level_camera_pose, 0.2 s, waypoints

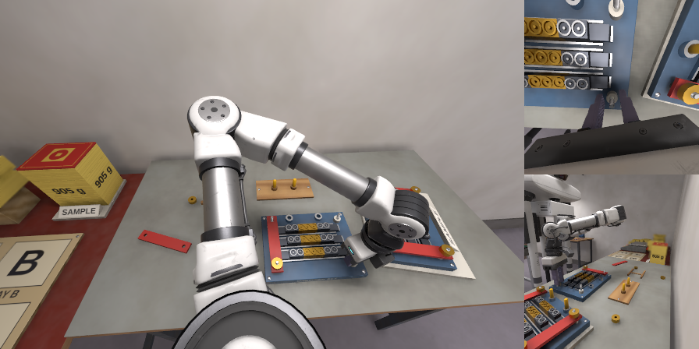R 236 507 203, -2 100 7, 94 -1 33, 27. Base. Camera 552, 0 71 70, 100 0 0
R559627301498600507594499533027 B500500500

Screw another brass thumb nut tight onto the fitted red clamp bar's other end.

R557616302498600506594499533043
